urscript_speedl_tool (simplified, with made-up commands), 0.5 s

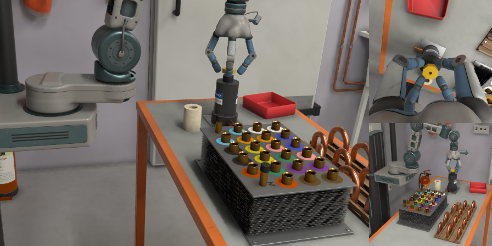R 152 355 1318, 0 100 0, -10 0 -99, 47, tips 0 -33 157, 33 0 158, 0 33 157, -33 0 157. Base. Camera 531, 2 38 93, 100 -6 0

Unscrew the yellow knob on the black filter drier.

speedl(in_tool([-0.001, 0.000, 0.000, 0.00, 0.00, 0.28]), a=5)
rq_move(182)
set_thumb([0.000, 0.005, 0.000])
set_index([-0.005, 0.000, 0.000])
set_middle([0.000, -0.002, 0.000])
set_ring([0.004, 0.000, 0.000])
set_base([0.000, 0.000, 0.000])
